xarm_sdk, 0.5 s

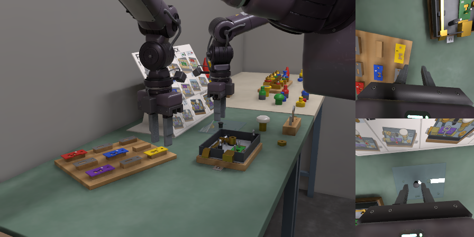R 538 -96 897, 0 0 -100, 38 -92 0, 34. L 418 243 928, -1 -1 -100, -99 -14 1, 34. Base. Camera -214 708 1208, 74 -61 -28, -64 -77 -2
right.set_servo_cartesian([538.3, -95.6, 896.9, 179.9, 0.0, 22.6])
right.set_gripper_position(262)
left.set_servo_cartesian([417.9, 242.5, 927.7, 179.3, -0.4, -82.1])
left.set_gripper_position(266)
base.move(0.0, 0.0, 0.0)

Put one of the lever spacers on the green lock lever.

right.set_servo_cartesian([538.7, -95.3, 897.0, 179.9, 0.0, 22.6])
left.set_servo_cartesian([464.3, 320.1, 907.9, 179.6, 0.0, -88.0])
base.move(-0.1, 0.0, 0.0)
